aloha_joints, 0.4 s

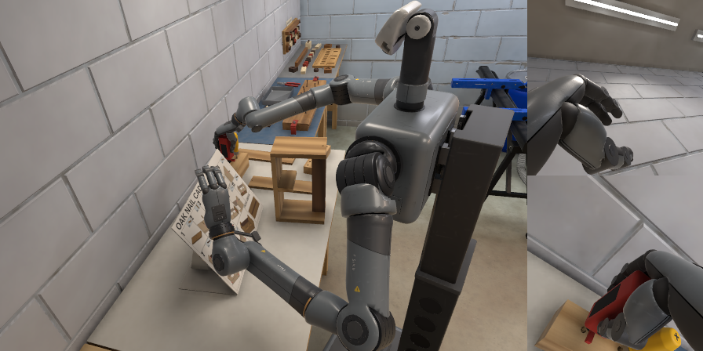R joints 72 38 -78 70 53 -43 47, 769 -84 176, 10 1 -100, 96 26 10, 35, tips 17 20 123, 26 72 124, 6 72 125, -14 67 121. L joints -27 41 0 121 15 48 24, 461 293 358, 85 -51 8, 12 3 -99, 41, tips 17 -18 123, 26 -76 125, 6 -76 124, -15 -77 121. Torso joints 759. Base. Camera -145 811 892, 52 -64 -57, -81 -58 -8
[-0.477, 0.720, 0.000, 2.118, 0.269, 0.842, 0.428, 0.43, 0.017, -0.018, 0.123, 0.026, -0.076, 0.125, 0.006, -0.076, 0.124, -0.015, -0.077, 0.121, 1.255, 0.663, -1.361, 1.219, 0.922, -0.751, 0.820, 0.37, 0.017, 0.020, 0.123, 0.026, 0.072, 0.124, 0.006, 0.072, 0.125, -0.014, 0.067, 0.121, 0.759, 0.000, 0.000, 0.000]

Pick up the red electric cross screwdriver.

[-0.478, 0.720, 0.001, 2.119, 0.269, 0.843, 0.428, 0.44, 0.017, -0.017, 0.123, 0.026, -0.075, 0.125, 0.006, -0.076, 0.124, -0.015, -0.077, 0.121, 1.302, 0.708, -1.320, 1.279, 0.967, -0.821, 0.794, 0.21, 0.024, 0.071, 0.099, 0.023, 0.042, 0.113, 0.006, 0.054, 0.119, -0.014, 0.061, 0.119, 0.759, 0.000, 0.000, 0.000]
